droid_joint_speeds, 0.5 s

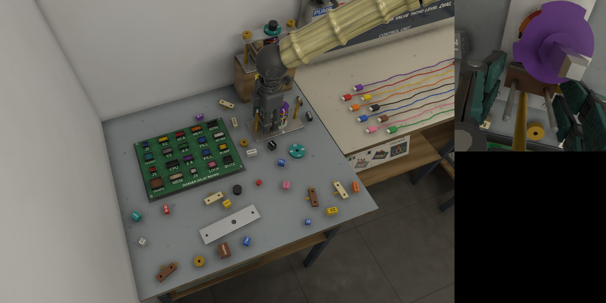R joints 118 37 35 98 -68 -53 -22, 767 -281 868, -1 0 -100, -91 42 0, 60. Torso joints 656. Base. Camera 396 245 1679, 39 -38 -84, -71 -70 -2

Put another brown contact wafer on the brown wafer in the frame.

[0.12, 0.03, 0.05, 0.03, 0.06, -0.14, 0.00, 0.32, 0.002, 0.000, 0.000, 0.000]
